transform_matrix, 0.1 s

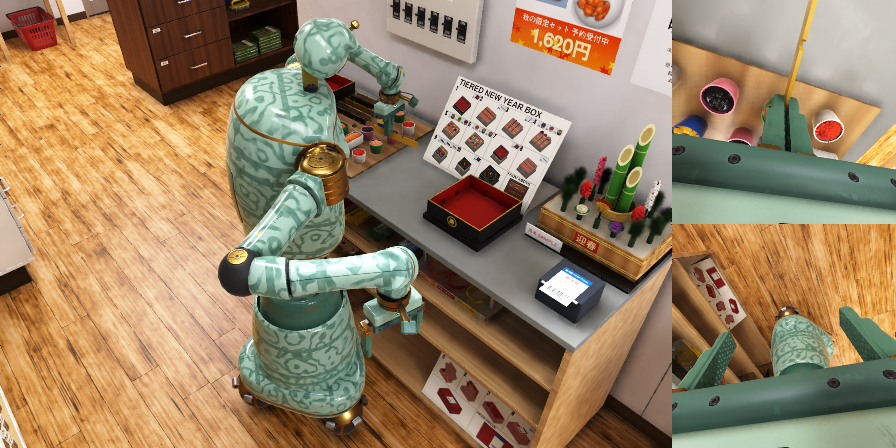R 165 -548 159, 1 0 -100, -94 -34 -1, 110. L 373 348 106, -1 0 -100, -77 -64 0, 2. Base. Camera -39 -1273 1112, 10 76 -65, 99 -16 -4
right matrix: 0.338 -0.941 0.010 0.165 -0.941 -0.338 0.000 -0.548 0.003 -0.010 -1.000 0.159; gripper: 0.110
left matrix: 0.638 -0.770 -0.007 0.373 -0.770 -0.638 0.002 0.348 -0.006 0.004 -1.000 0.106; gripper: 0.002
base: 0.000 0.000 0.000

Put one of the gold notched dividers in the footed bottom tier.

right matrix: 0.338 -0.941 0.011 0.165 -0.941 -0.338 0.001 -0.548 0.003 -0.011 -1.000 0.159
left matrix: 0.649 -0.761 -0.005 0.395 -0.761 -0.649 -0.004 0.298 0.000 0.006 -1.000 0.108; gripper: 0.000
